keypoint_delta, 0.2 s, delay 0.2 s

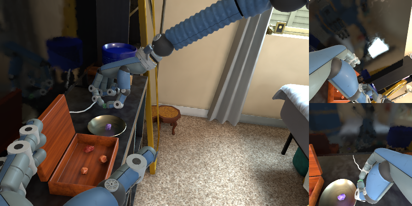R -143 470 775, -21 86 -45, -91 0 42, 1, tips 30 54 176, 33 90 179, 11 71 105, -19 68 93. L -80 248 285, 20 -5 98, 98 -1 -20, 154, tips 26 17 196, 37 -167 199, 7 -168 200, -22 -169 194. Camera 517, 5 49 87, 100 -10 0

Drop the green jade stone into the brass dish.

R532509446454481492467481495t501506497i501495498m500501497r500500499 L500500500501500500501499500
